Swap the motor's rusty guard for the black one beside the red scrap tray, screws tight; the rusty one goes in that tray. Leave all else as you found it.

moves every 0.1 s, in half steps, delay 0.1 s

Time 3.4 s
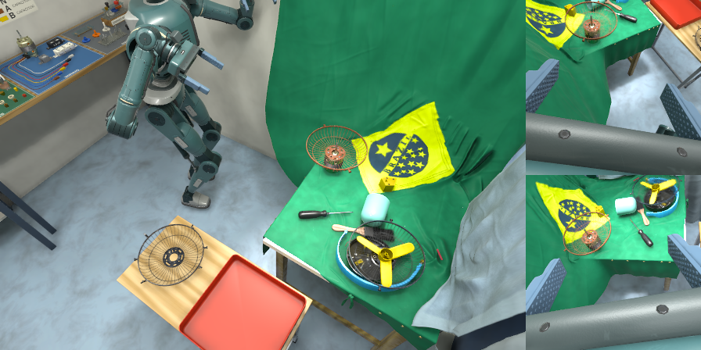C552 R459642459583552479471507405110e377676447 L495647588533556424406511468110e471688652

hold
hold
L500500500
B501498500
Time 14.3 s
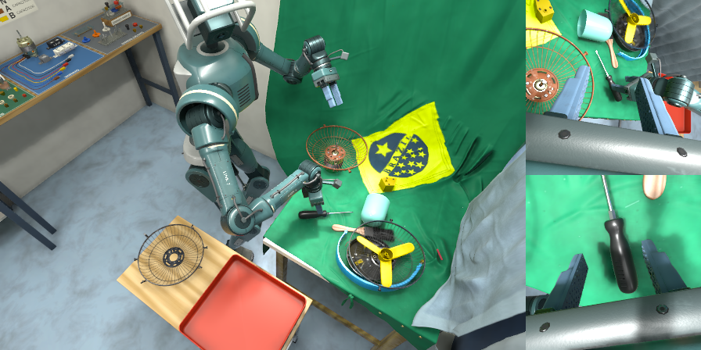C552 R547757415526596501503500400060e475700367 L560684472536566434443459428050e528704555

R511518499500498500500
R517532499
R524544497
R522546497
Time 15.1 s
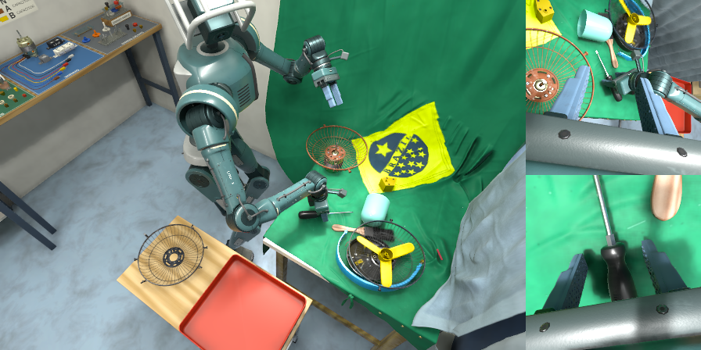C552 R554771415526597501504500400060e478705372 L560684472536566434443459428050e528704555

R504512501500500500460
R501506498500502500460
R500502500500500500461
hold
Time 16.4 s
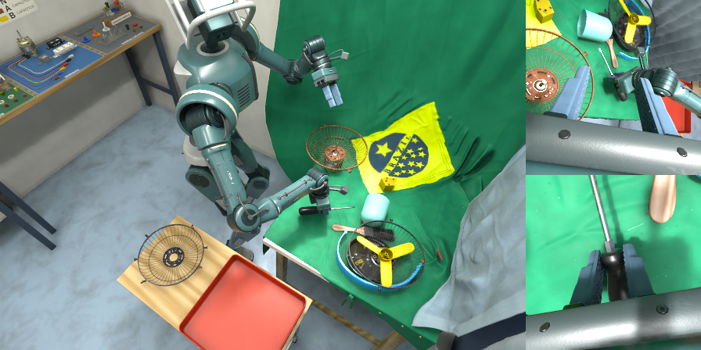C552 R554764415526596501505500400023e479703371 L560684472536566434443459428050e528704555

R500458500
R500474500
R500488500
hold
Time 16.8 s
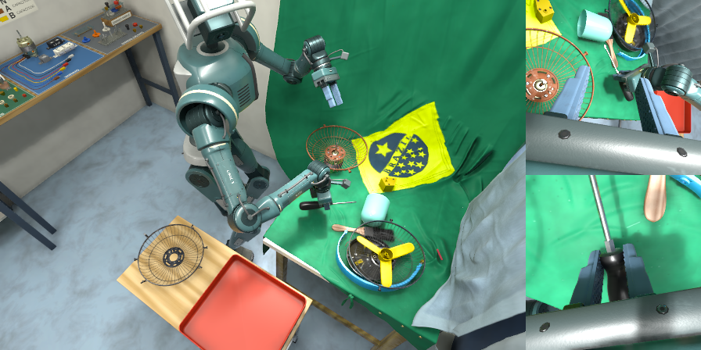C552 R554756415526597501505500400023e480700369 L560684472536566434443459428050e528704555

hold
R505492504505508497500
R509482511510518495500
R512466521521530492500
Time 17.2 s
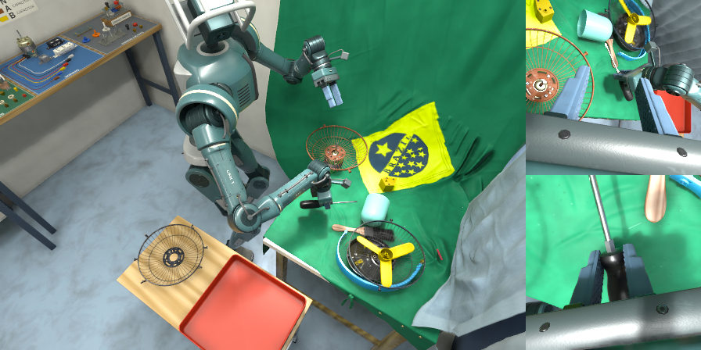C552 R555755415528596503500503400023e480700369 L560684472536566434443459428050e528704555

R518452529531544489500
R524438535542556489500 L499500496
R530428544550562489500 L501502492
R532424544556562491500e490524518 L500502487
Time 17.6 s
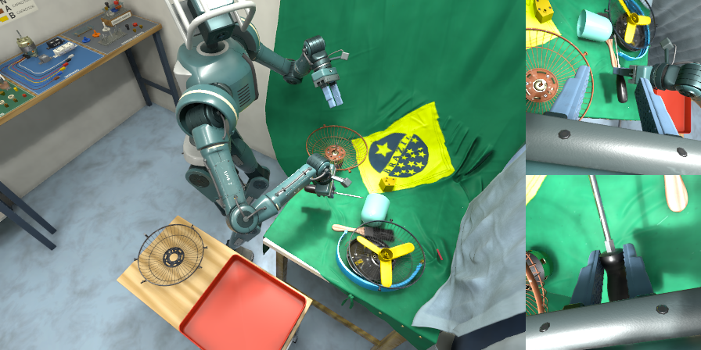C552 R559743422538591517467530411023e478701369 L560684471536566434443459428050e528704555

R532424544559562494500 L501502484
R530424544561560499500 L500504481
R530422542565556502500 L500504481
R530422542568552506500 L500502481
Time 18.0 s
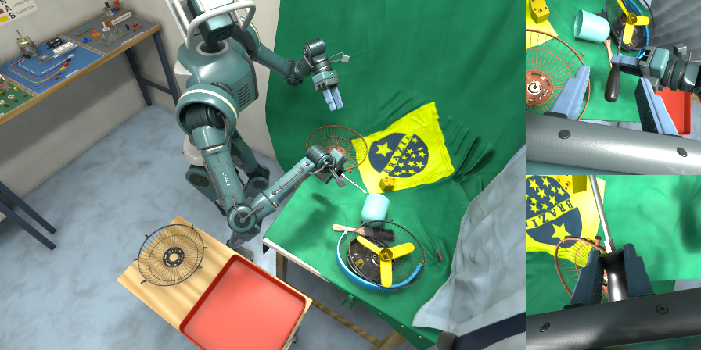C552 R566726432553578535436563456023e477707374 L560684467536566434443459428050e529704553

R531424540566548509500 L500502481
R527436534558540511500 L502504482
R520448528548530508500e510526539 L501504484
R513466519532518504500e505520529 L501504484
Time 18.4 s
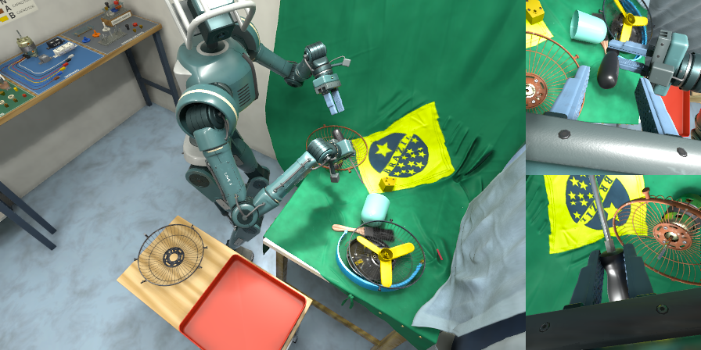C552 R572711440562561549426566510023e479713382 L561685463536566434443459428050e530704549

R508482509518510504500 L503508484
R503492503 L508516482
R500498500502500501500 L512524477
L516530470
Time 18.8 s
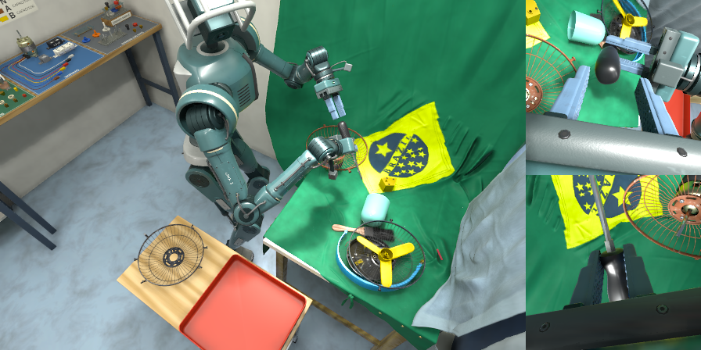C552 R573707442564557552425562523023e480716386 L562688459536566434443459428050e530705547

R500500500 L521536463
L521540461
L520538460
L518534466
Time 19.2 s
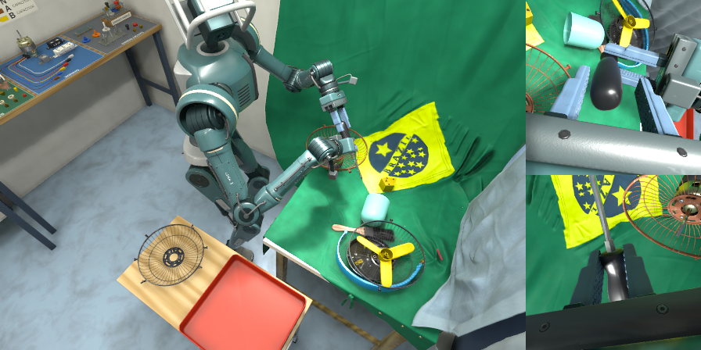C552 R573707442564557552425562523023e480716386 L566696451536566434443459428050e528706543

L516528472
L511520480
L506512487
hold
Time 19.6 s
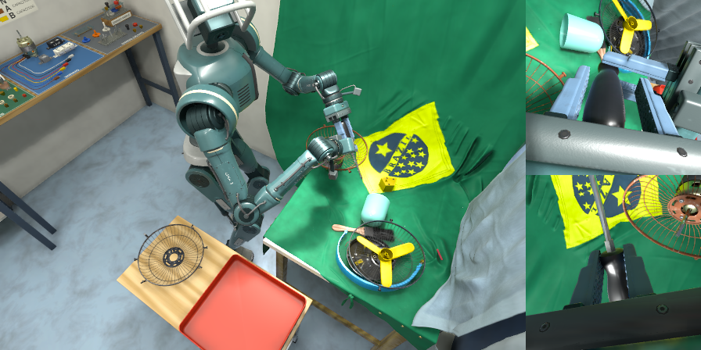C552 R573707442564557552425562523023e480716386 L569701446536566434443459428050e528707540

hold
L500500500
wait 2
L501506504
L502512507
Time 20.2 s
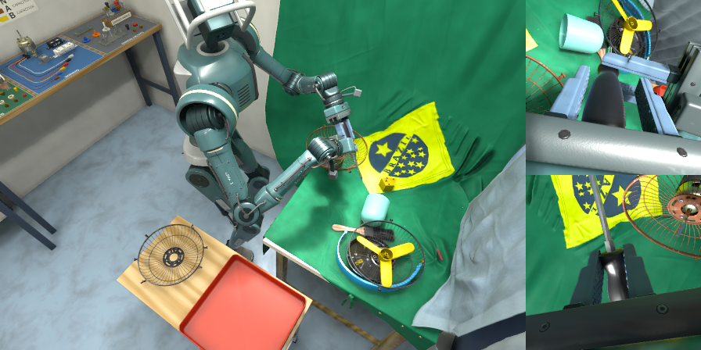C552 R573707442564557552425562523023e480716386 L569702445536566434443459428050e527708539

L503510505
hold
hold
hold
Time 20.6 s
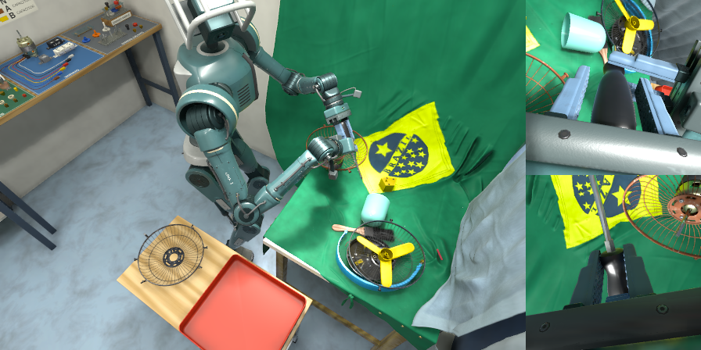C552 R573707442564557552425562523023e480716386 L570704446536566434443459428050e527708541

L501502498
L502506494
L501508492
L500508494
L501506496
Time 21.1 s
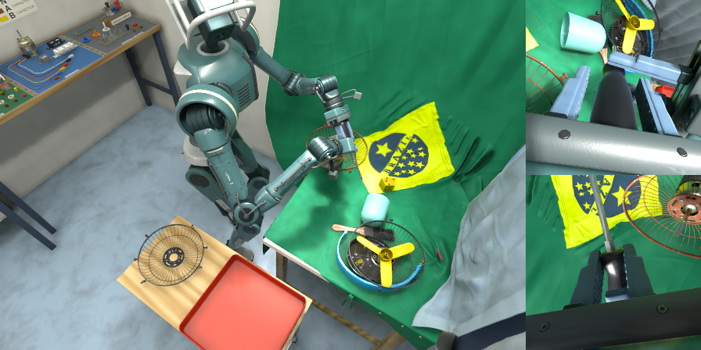C552 R573707442564557552425562523023e480716386 L570705445536566434443459428050e526709540

hold
hold
L500502500500500500460
L500502500500500500460
L501502498500500500460
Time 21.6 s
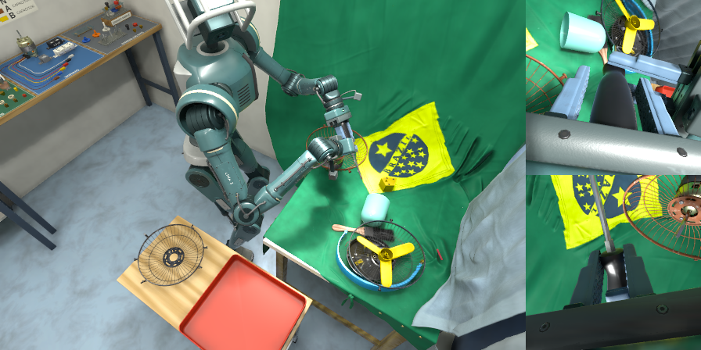C552 R573707442564557552425563523023e480716386 L570705445536566434443459429047e526709540

L501502498500500500461
hold
hold
hold
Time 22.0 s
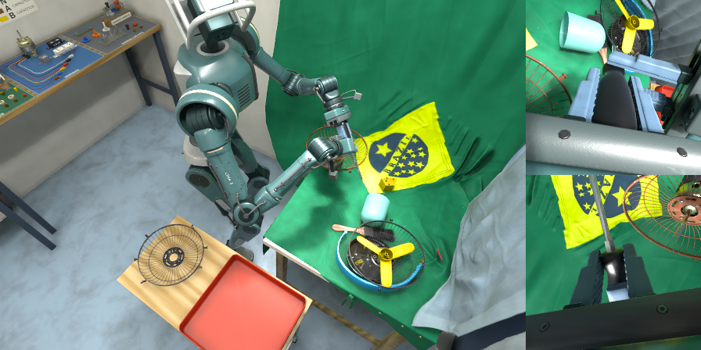C552 R573707442564557552425563523023e480716386 L570705445536566434443459429029e526709540

hold
hold
hold
R499498502500500500518
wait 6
